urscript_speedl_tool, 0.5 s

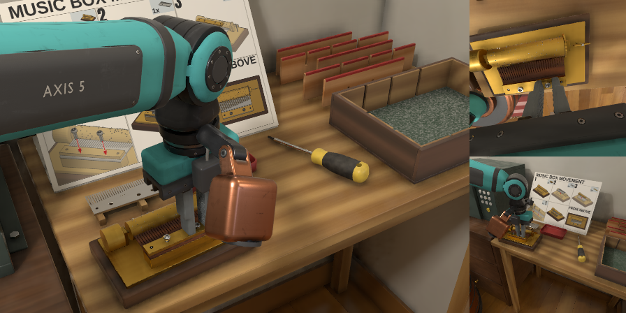R -57 455 523, 0 100 0, 80 0 60, 15. Camera 524, -1 56 83, 100 2 0

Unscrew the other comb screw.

speedl(in_tool([0.001, 0.000, -0.001, -0.01, 0.00, 1.48]), a=5)
rq_move(220)
